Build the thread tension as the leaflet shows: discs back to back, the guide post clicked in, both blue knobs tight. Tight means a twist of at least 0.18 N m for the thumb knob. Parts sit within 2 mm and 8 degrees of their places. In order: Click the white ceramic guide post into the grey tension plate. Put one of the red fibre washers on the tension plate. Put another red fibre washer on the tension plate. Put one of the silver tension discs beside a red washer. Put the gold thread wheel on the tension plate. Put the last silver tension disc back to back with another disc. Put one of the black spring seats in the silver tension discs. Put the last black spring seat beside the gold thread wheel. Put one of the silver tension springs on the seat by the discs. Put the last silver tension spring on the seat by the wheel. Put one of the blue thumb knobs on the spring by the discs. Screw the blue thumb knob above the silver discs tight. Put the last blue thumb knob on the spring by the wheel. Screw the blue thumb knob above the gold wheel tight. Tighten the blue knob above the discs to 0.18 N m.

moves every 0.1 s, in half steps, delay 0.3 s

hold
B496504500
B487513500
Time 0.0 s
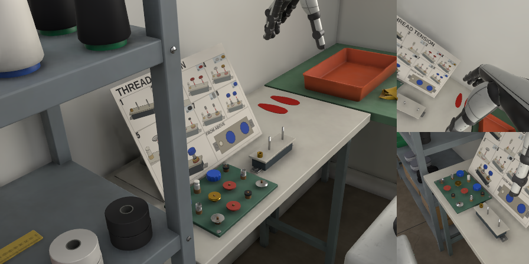C529 R561590536500600500427500568136t521485675i530648677m506649678r482650673l460647646e631545425

B477524500
B472530500
B473529500
R500500500 B480522500
hold
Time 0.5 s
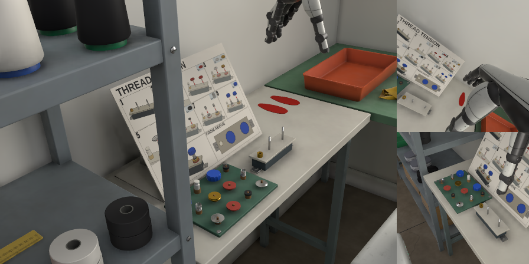C529 R561590527500600499427500568136t521485675i530648677m506649678r482650673l460647646e631545418

hold
hold
hold
hold
hold
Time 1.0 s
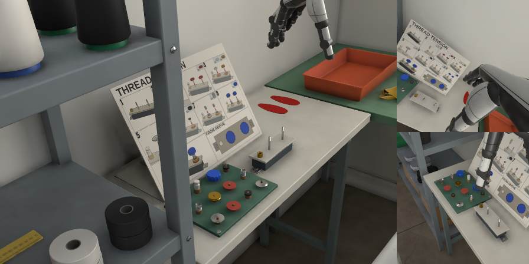C529 R561590517500600500427500568136t521484675i530648677m506649678r482650673l460647646e631545405

hold
Rm500498500
Ri497500500m500479499r500489502l500498501
Ri494500500m500443482r500447494l502472509
Ri493500499m502424449r502412457l508428497
Ri495500499m503441434r504427428l510413459
Rm503473450r502466438l506445434
Rl502482448
